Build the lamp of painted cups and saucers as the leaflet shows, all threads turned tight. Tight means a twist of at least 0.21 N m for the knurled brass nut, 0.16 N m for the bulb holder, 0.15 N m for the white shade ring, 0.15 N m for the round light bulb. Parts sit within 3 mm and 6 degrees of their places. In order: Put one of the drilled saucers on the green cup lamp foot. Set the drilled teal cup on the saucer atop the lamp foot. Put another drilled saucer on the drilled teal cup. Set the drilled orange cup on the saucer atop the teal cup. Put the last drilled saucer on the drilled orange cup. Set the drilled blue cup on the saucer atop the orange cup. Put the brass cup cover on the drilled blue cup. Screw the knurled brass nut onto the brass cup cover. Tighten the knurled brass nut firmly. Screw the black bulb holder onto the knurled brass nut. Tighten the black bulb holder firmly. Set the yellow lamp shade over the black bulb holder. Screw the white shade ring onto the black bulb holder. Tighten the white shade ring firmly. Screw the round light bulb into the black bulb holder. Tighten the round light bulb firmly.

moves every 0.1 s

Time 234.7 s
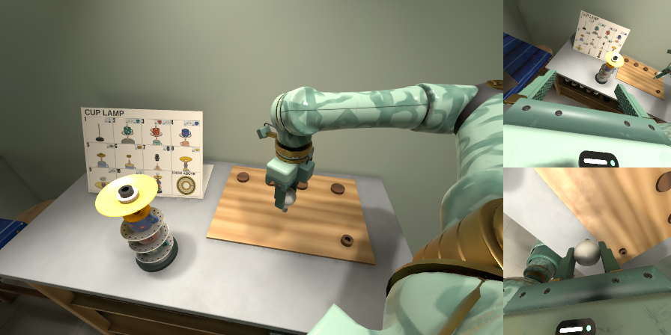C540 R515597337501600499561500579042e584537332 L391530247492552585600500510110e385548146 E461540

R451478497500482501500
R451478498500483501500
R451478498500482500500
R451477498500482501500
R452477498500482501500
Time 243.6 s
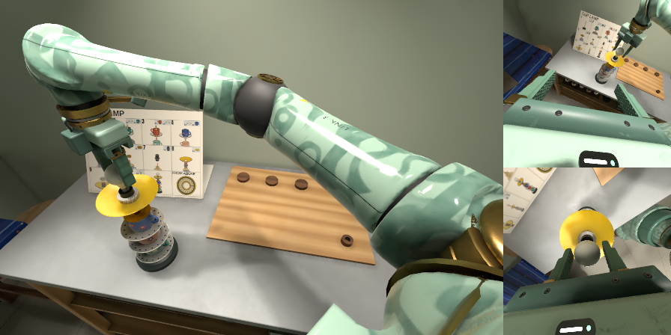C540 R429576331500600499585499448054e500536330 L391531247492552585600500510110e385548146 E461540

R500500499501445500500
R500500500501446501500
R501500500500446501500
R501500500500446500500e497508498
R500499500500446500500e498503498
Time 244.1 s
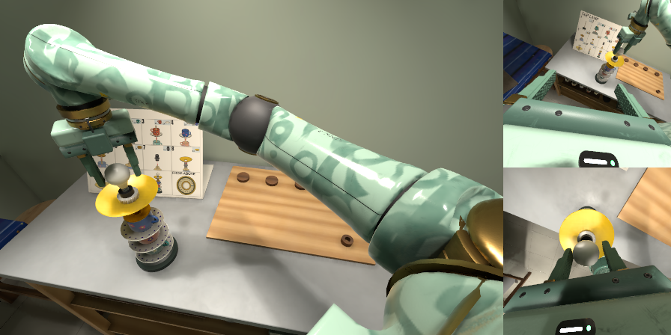C540 R429576331501600499582500557054e498543329 L392530247492552585600500510110e385548146 E461540

R500499499500449501500e500499500
R500499499500469501500
R501500500501490500500
hold
R500500500500500500460
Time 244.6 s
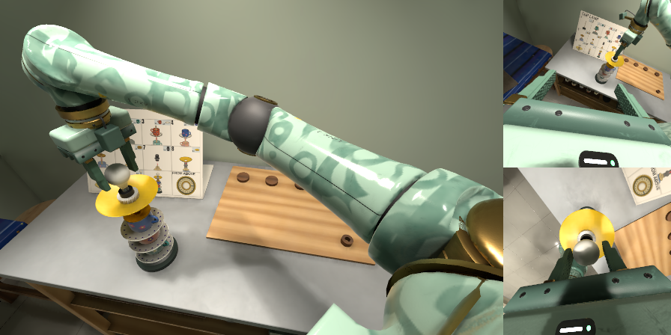C540 R429576331501600500546500589054e497543329 L391531247492552585600500510110e385548146 E461540

R500499500500500500460
R501499499500500500460
R501499500500501500490
R501499501500504500490
R501499500500523500490
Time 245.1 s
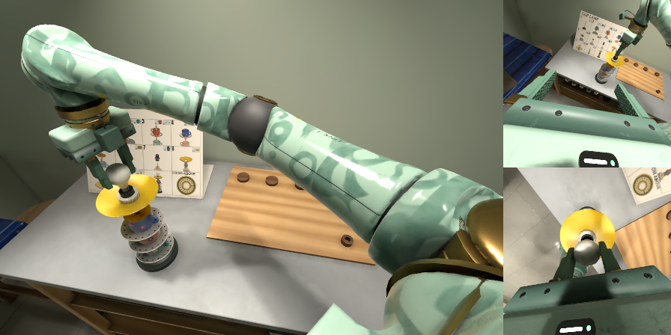C540 R428576331501600500548500588043e497543329 L391531247492552585600500510110e385548146 E461540

R501499500500544500500
R501499500500553500500
R501499500500555500500
R501499500499555500500
R501499500499555500500
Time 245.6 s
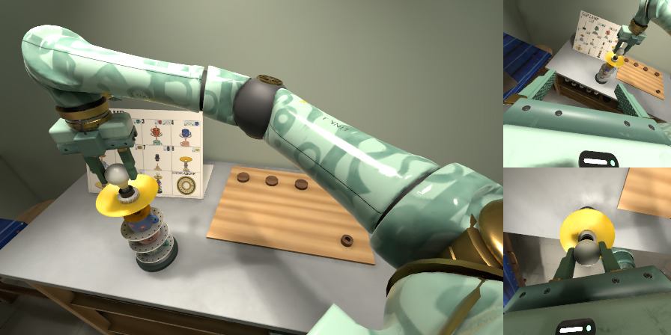C540 R429576331500600500599500512043e500535331 L391531247492552585600500510110e385548146 E461540

R501499500500555499500
R501499500500554499500
R501499500500554499500
R501499500499555499500
R501499500499555499500
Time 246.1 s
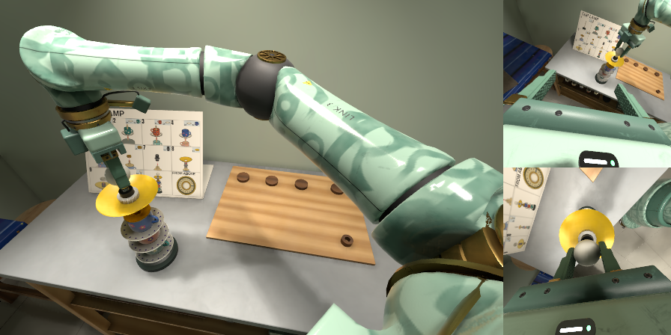C540 R428576331500600500560500420043e501527330 L391531247492552585600500510110e385548146 E461540

R501499500499554499500
R501499500499554499500
R501499499499554499500
R501499499499554499500
R500499499498555499500
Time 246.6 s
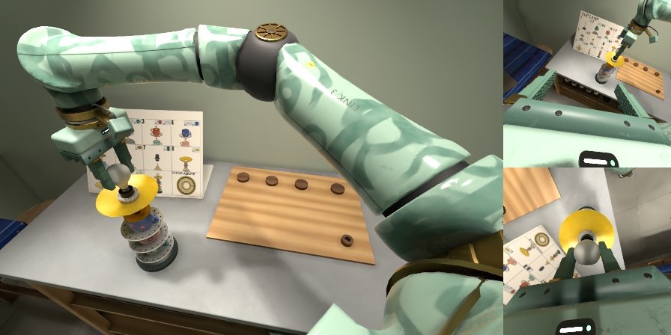C540 R429576331500600501461501408043e501519328 L391531247492552585600500510110e385548146 E461540

R500499499498555500500
R500499499499554500500
R500499500499554500500
R500499500499554500500e502497499
R500499500500554500500e503503502
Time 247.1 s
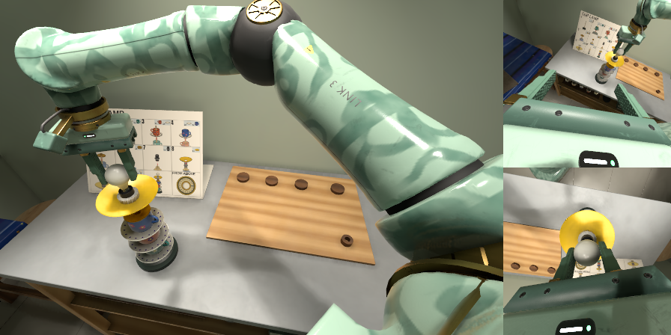C540 R429577331501600500401501488043e500514326 L391531247492552585600500510110e385548146 E461540

R501499500500551500500
R500499500500532501500
R500499500500511500512
hold
hold
